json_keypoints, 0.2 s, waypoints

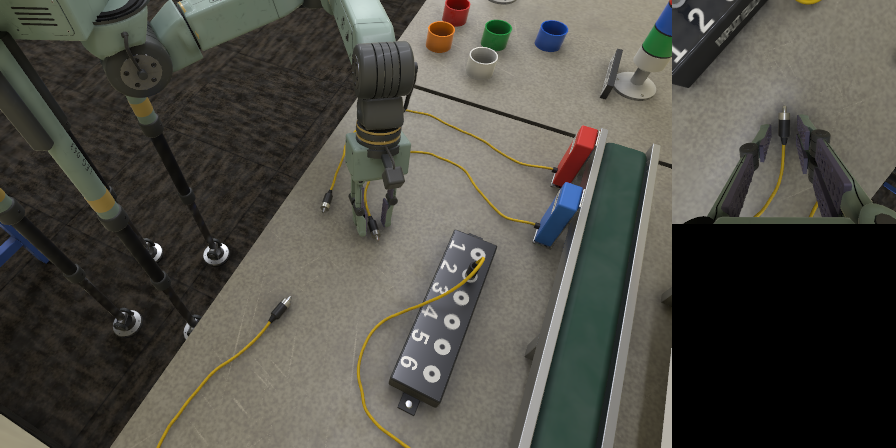R 659 -244 22, 1 -27 -96, -96 -29 7, 32. Camera 633 -666 634, -5 55 -83, 100 6 -1
{"arm": {"points": [657.8, -211.6, 137.8, 683.7, -236.6, 20.5, 634.1, -251.5, 24.2]}}

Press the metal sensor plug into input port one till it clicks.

{"arm": {"points": [657.2, -211.8, 137.3, 683.2, -236.9, 19.9, 633.5, -251.8, 23.6]}}
